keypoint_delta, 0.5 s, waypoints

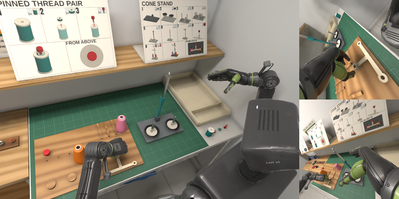R 395 499 656, -83 42 -38, -42 0 91, 96, tips 15 -12 123, 21 106 124, 4 106 125, -13 107 122, -28 104 102. L -45 828 437, -15 94 32, -91 0 -42, 23, tips 15 -20 124, 15 -74 125, 6 -43 74, -10 -40 65, -21 -39 59. Base. Camera 1681, 10 70 71, 99 -14 0

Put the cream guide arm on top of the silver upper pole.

R500500500500500500499500499t500500500i500500500m500500500r500500500l500500500 L498525503497501495508500500t500504500i499496500m500500500r500500501l501501500 B500500500
